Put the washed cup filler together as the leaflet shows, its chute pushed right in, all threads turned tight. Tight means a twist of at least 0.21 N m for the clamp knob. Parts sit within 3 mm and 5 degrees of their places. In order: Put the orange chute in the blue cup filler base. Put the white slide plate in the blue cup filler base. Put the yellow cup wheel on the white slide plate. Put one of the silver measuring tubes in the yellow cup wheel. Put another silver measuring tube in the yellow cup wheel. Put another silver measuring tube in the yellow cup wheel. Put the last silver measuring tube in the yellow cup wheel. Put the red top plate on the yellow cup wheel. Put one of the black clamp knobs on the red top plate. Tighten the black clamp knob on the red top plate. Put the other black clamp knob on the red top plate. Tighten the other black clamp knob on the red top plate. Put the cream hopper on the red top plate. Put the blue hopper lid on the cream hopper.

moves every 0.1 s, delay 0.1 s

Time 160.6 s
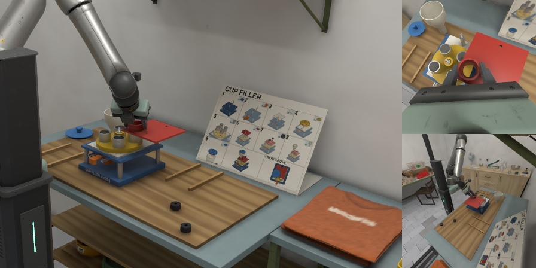C521 R459649657510576565599500484050e397535637

R471500524500500499500
R466500529
R464501529
R467501526
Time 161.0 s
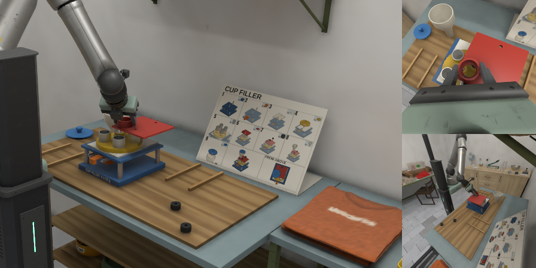C521 R447649666511575565599500484050e388532636

R476500520
R484500513
R491500508
hold
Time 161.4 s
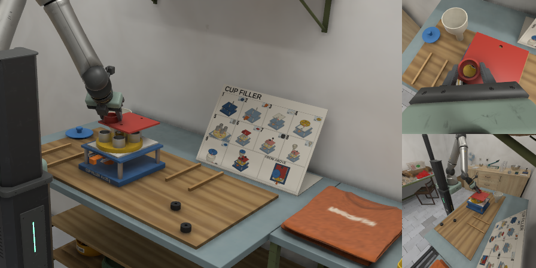C521 R436650675511576565599500484050e380529636

R499501501
hold
R499502500
R500502500
